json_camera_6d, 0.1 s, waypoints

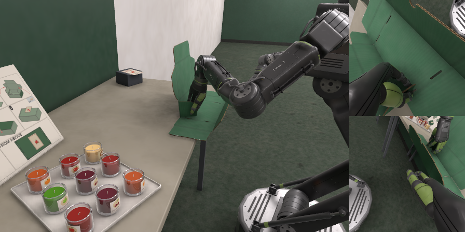R 420 -80 1338, 5 95 31, -81 22 -55, 30, tips 55 104 74, 27 143 96, 4 154 102, -17 145 97, -40 123 85. L 79 -18 1109, -42 90 6, -22 -4 -97, 20, tips 15 -41 123, 21 -57 127, 2 -95 124, -13 -107 121, -28 -105 102. Base. Camera 1257, 2 -91 -42
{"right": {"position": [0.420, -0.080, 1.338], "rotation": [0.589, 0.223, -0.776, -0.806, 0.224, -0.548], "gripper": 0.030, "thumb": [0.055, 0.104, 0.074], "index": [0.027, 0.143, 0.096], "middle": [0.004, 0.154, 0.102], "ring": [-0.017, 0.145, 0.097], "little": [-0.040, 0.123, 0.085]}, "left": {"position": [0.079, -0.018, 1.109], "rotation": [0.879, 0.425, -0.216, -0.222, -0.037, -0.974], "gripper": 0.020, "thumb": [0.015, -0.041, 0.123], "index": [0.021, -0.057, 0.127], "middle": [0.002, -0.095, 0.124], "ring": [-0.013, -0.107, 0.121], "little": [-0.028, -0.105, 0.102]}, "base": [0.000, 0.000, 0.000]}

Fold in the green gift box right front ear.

{"right": {"position": [0.421, -0.081, 1.364], "rotation": [0.606, 0.193, -0.771, -0.791, 0.249, -0.559], "gripper": 0.029, "thumb": [0.055, 0.104, 0.074], "index": [0.026, 0.144, 0.096], "middle": [0.005, 0.153, 0.102], "ring": [-0.017, 0.145, 0.097], "little": [-0.040, 0.123, 0.084]}, "left": {"position": [0.080, -0.001, 1.108], "rotation": [0.886, 0.399, -0.238, -0.221, -0.089, -0.971], "gripper": 0.007, "thumb": [0.015, -0.058, 0.117], "index": [0.020, -0.045, 0.123], "middle": [0.004, -0.106, 0.126], "ring": [-0.012, -0.107, 0.121], "little": [-0.028, -0.105, 0.102]}, "base": [0.000, 0.000, 0.000]}
